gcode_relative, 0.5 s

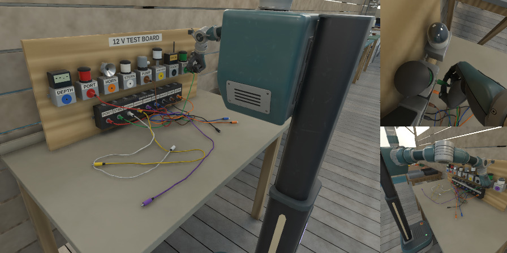R 645 -470 207, 41 44 -80, -5 -86 -50, 0, tips 17 38 106, 18 59 108, 7 45 63, -11 44 55, -22 42 50. Base. Camera -169 574 557, 53 -71 -46, -78 -62 5

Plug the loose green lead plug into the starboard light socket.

G91 G1 X10.5 Y4.6 Z2.1
M100 (thumb) 0.4 -0.6 1.5
M100 (index) 0.7 -0.5 -0.9
M100 (base) -0.3 0.0 -0.1
